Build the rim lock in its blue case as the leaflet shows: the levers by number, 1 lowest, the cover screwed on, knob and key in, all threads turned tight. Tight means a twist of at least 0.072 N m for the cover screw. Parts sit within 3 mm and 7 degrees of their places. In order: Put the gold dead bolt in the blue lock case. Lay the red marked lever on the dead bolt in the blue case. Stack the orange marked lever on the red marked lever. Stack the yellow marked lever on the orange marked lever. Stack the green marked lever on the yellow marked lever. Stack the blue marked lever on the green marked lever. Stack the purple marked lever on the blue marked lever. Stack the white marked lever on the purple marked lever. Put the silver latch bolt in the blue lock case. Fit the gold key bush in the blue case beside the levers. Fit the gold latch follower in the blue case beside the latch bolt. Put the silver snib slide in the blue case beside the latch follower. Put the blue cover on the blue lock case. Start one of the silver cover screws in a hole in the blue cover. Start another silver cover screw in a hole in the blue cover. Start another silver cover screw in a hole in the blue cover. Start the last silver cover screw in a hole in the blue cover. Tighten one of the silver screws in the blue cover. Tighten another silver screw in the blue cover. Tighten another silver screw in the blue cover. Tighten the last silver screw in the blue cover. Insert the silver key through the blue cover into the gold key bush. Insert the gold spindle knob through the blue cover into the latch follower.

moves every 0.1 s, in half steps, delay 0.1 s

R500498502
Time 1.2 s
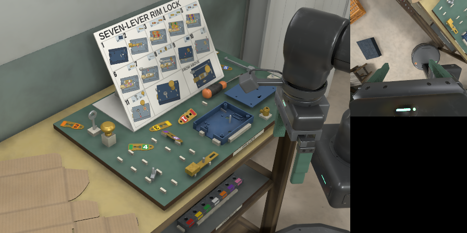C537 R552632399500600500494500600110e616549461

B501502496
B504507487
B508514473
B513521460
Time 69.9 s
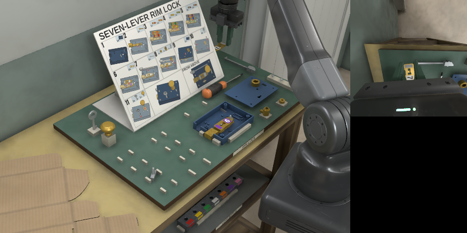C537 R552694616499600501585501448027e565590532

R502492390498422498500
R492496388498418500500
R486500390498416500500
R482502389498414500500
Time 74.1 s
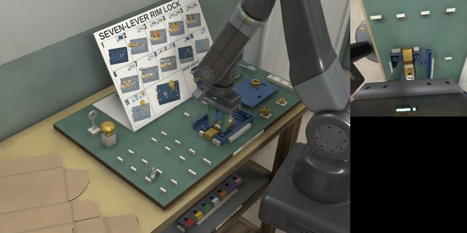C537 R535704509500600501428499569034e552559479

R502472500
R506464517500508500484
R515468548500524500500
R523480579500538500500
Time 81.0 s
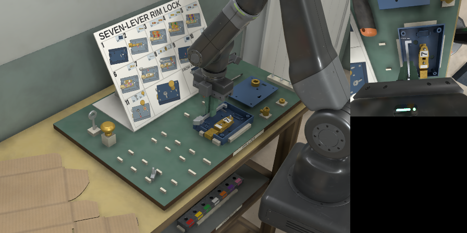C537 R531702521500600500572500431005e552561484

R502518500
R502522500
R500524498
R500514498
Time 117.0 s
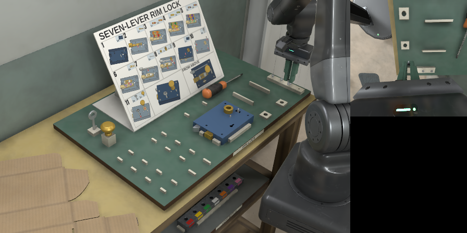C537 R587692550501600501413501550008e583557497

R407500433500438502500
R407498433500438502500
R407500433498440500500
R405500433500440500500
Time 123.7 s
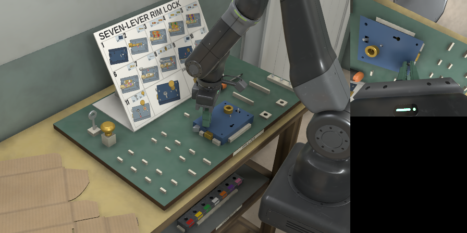C537 R527701509500600499470500405007e551559477

hold
hold
hold
R502498498
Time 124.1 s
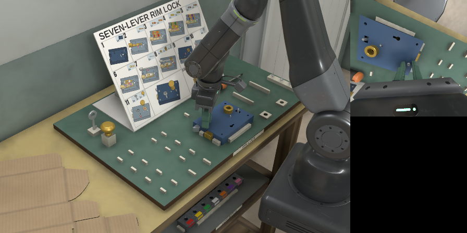C537 R527702509500600499470500405013e550560477

R502492498
R502484498
R511478507502488500504
R530476523502464500500
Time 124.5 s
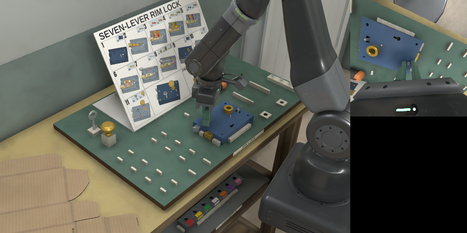C537 R528699510500600500474500404013e553558476

R550480540500438500500
R567488554498418500500
R574496560500408500500
R576500563500404500500
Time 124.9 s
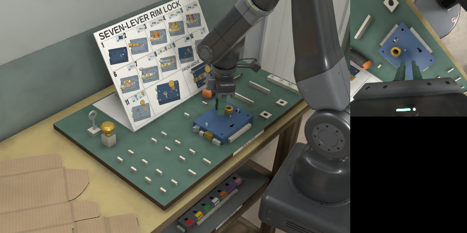C537 R541696521500600500529500404017e561556481

R578500561500404500500
R578500561502404500500
R576500563502404500500
R576498563502402498500
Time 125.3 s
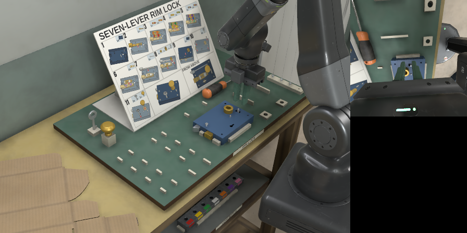C537 R558696534499600500585501447017e569557490

R578498563500402498500
R576500563500404498500
R576502561502404500500
R576500561502402500500
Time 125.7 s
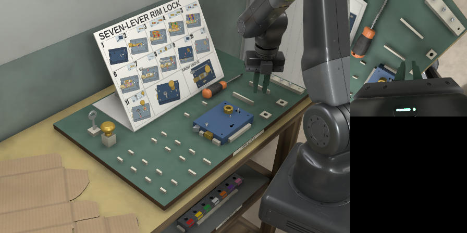C537 R574696548499600499599501517017e577559499

R578498563502402498500
R576500563500404498500
R574502560500406498500
R572504558502408500500
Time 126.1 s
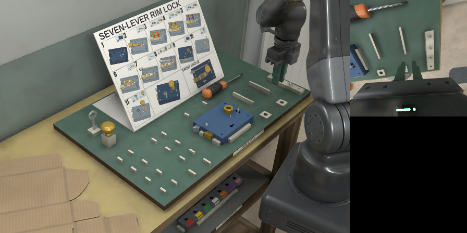C537 R591696561499600499563501578017e585563507

R561506549502422500500
R542510535502444498500
R524510517500466498500
R510506505
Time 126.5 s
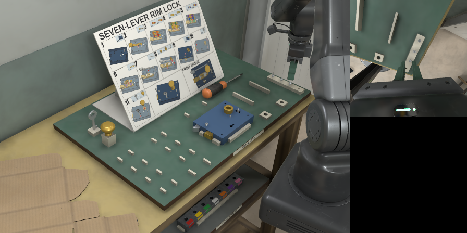C537 R601699569500600499522501597017e590567514

hold
hold
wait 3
R498498496
hold
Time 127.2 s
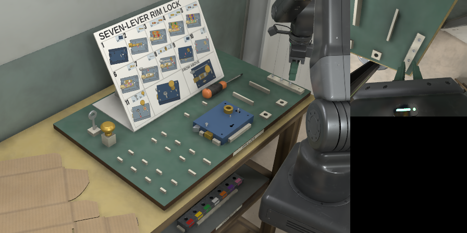C537 R601699569500600499523501597017e590567514

hold
hold
R498514500502500500500
R498526500
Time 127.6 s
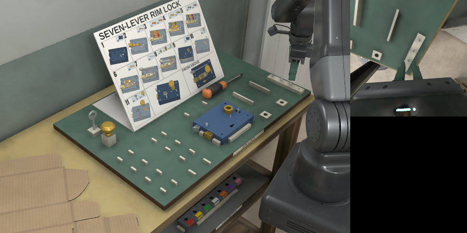C537 R601700569500600500523500597017e589567515

R498528500
R500520498500500500483
R500512498
hold
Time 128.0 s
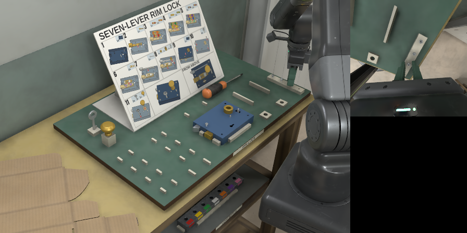C537 R601705570500600500523500597008e589570518

hold
R500496498
R500478498
R497458494500494500500
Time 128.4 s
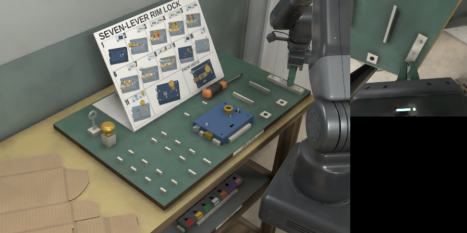C537 R601703569500600500523500597007e589569517

R477456473500466500500
R457468449500434500500
R443482433500414500500
R439490429500408500500
